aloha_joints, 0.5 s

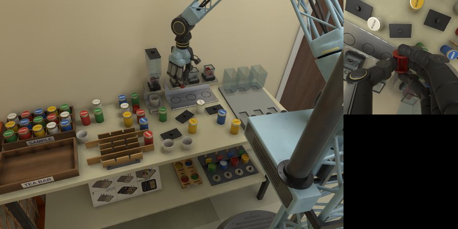R joints -13 44 24 101 -26 41 -72, 649 342 234, 1 0 -100, -55 83 -1, 16, tips 0 -17 175, 30 3 176, 0 22 179, -30 5 176. Torso joints 609. Base. Camera -402 600 962, 73 -15 -66, -19 -98 1
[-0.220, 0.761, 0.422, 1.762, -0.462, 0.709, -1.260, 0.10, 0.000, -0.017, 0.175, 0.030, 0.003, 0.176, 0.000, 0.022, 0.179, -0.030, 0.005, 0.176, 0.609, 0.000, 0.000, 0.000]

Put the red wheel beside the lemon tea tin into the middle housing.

[-0.101, 0.768, 0.358, 1.651, -0.359, 0.784, -1.169, 0.01, 0.000, -0.013, 0.174, 0.030, 0.003, 0.176, 0.000, 0.013, 0.176, -0.030, 0.005, 0.176, 0.609, 0.000, 0.000, 0.000]
